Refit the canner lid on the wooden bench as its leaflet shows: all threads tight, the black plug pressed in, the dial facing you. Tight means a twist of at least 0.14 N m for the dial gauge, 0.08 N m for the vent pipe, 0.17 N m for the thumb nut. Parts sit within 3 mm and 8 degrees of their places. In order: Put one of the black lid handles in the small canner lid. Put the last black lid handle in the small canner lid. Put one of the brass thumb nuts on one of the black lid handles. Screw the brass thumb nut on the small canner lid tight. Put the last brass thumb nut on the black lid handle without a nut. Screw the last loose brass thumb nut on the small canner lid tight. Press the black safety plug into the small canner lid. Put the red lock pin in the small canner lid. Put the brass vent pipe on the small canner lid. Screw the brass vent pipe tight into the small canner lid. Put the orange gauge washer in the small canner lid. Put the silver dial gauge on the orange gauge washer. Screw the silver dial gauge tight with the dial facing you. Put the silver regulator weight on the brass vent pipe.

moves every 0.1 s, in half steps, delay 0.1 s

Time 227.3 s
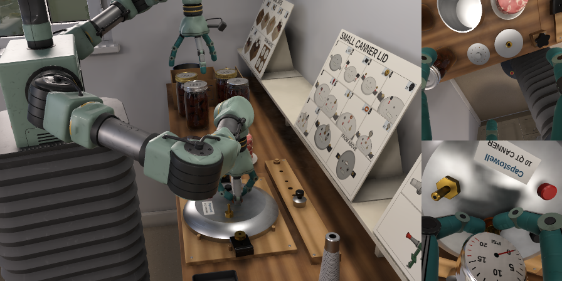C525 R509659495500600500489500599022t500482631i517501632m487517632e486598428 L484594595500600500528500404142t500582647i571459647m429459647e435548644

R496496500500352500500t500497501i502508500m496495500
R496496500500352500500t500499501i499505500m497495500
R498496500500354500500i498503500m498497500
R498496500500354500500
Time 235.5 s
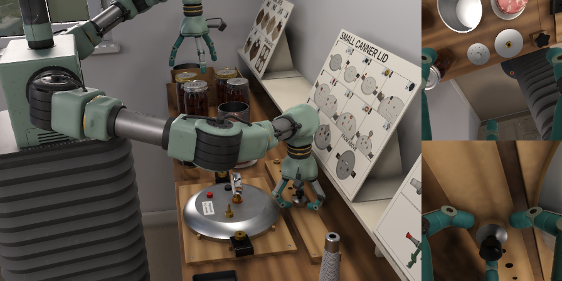C525 R549666496504600501427502569047t500469633i527516633m473516633e496595448 L484594595500600500528500404142t500582647i571459647m429459647e435548644

Rt500505500i495497500m505497500
Rt500506500i495497500m505497500
Ri495497500m505497500
Rt500499500i495497500m505497500
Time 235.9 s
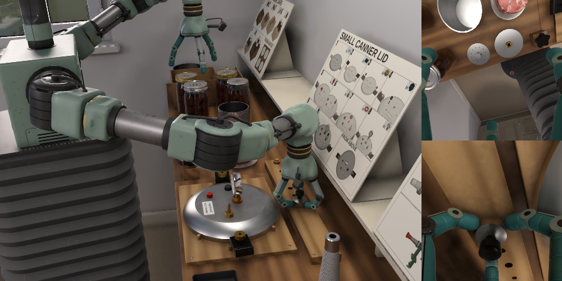C525 R549666496504600501427502569034t500475633i521512633m479512633e496595448 L484594595500600500528500404142t500582647i571459647m429459647e435548644

Rt500499499i498499499m502499499
Rt500502498i496498497m504498497
Rt500506497i493497495m507497495
R496496500i493496495m507496495
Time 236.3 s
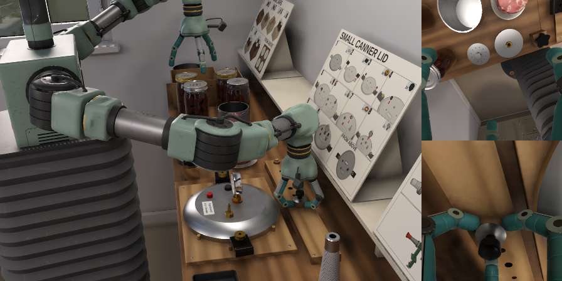C525 R549666496504600501427502569031t500475633i520511633m480511633e496595448 L484594595500600500528500404142t500582647i571459647m429459647e435548644

R492484501
R482470498m506496497
R461456496
R441446492
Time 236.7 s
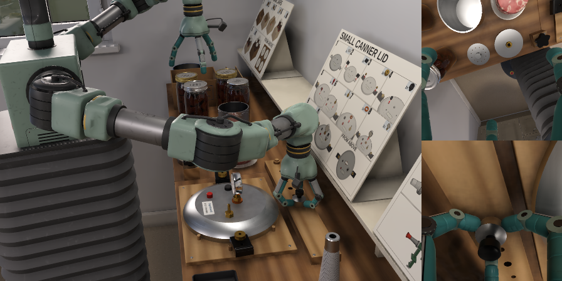C525 R549665496504600501427502569029t500476632i519511632m481511632e496595447 L484594595500600500528500404142t500582647i571459647m429459647e435548644

R422436486500496500500
R413428479500490500500
R410418472500480500500
R408414466500472502500
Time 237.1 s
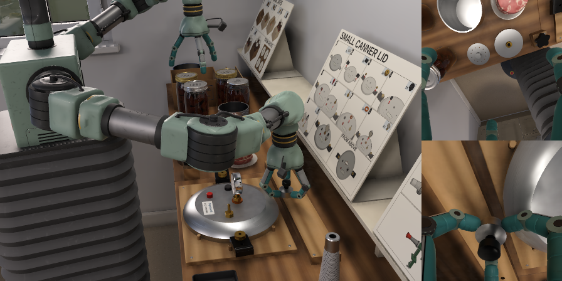C525 R538655494504600501426503567029t500476632i519511632m481511632e493590438 L484594595500600500528500404142t500582647i571459647m429459647e435548644

R407414460500466502500
R403422456500462502500
R396440451500458502500
R392458449498456502500i495495497
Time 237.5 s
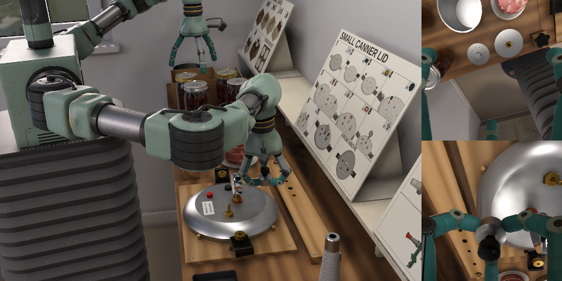C525 R524642488504600502416503554029t500476632i519511632m481511632e487582425 L484594595500600500528500404142t500582647i571459647m429459647e435548644

R398478451498458502500
R409492460500464502500
R436508471500474502500
R460518484
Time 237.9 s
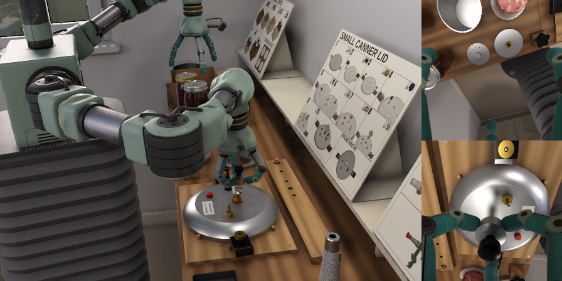C525 R508638480503600502406502533029t500476632i519510632m481511632e478579414 L484594595500600500528500404142t500582647i571459647m429459647e435548644

hold
R492508499500498500500
hold
hold
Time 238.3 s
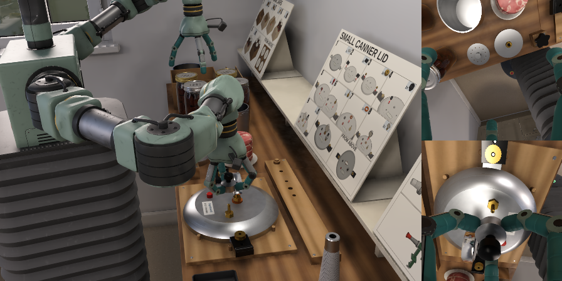C525 R503640478503600503404502527029t500476632i519510632m481511632e476581411 L484594595500600500528500404142t500582647i571459647m429459647e435548644

hold
hold
R498502502
R498506502
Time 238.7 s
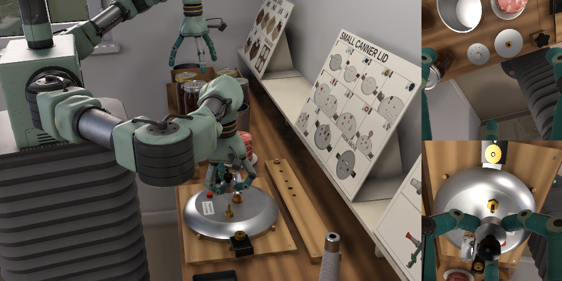C525 R503640478503600503404502527029t500476632i519510632m481511632e475581411 L484594595500600500528500404142t500582647i571459647m429459647e435548644

R498510502
R496510502m505496497
R496510502
R496510502500500498500
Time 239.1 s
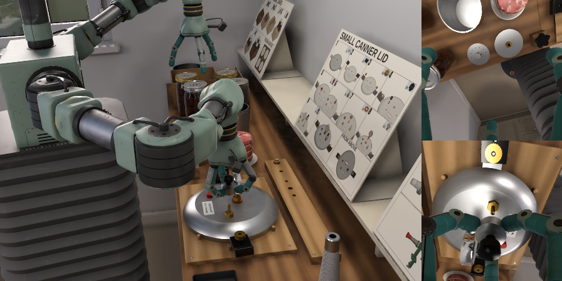C525 R503642478503600503404502527029t500476632i519510632m481510632e476582411 L484594595500600500528500404142t500582647i571459647m429459647e435548644

R496510502
R496512500
R496512500
R496512500
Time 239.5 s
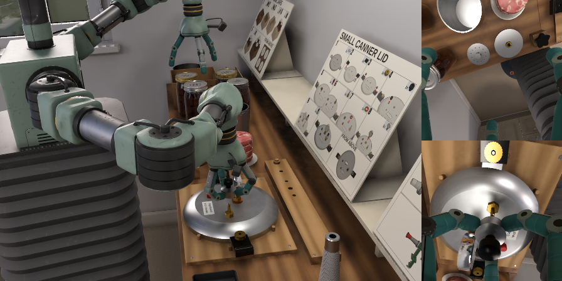C525 R503645479504600503404503527029t500476632i519510632m481510632e476583411 L484594595500600500528500404142t500582647i571459647m429459647e435548644

R496510502
R498510502
R498510502
R498512500
